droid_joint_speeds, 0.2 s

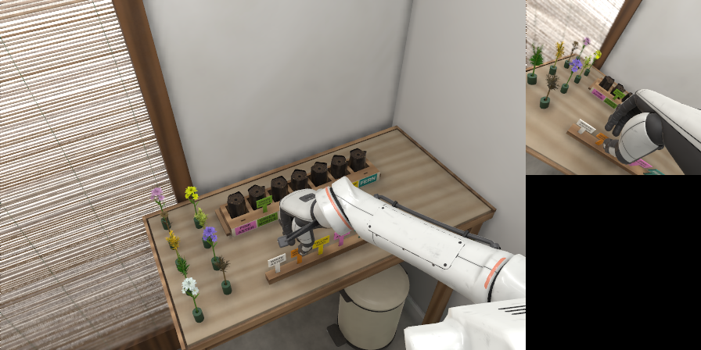R joints -19 -22 127 -26 45 11, 490 133 114, 2 0 -100, 100 7 2, 15, tips 21 49 176, 34 84 178, 9 85 178, -14 57 94, -30 55 85. Torso joints 341. Base. Camera -79 356 918, 70 -19 -68, -33 -94 -8

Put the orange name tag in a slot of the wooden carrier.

[0.01, 0.04, 0.12, 0.00, -0.18, 0.11, 0.89, 0.000, 0.000, 0.000, 0.000, 0.000, 0.000, 0.000, 0.000, 0.000, 0.000, 0.000, 0.000, 0.000, 0.000, 0.000, 0.000, 0.000, 0.000, 0.00]
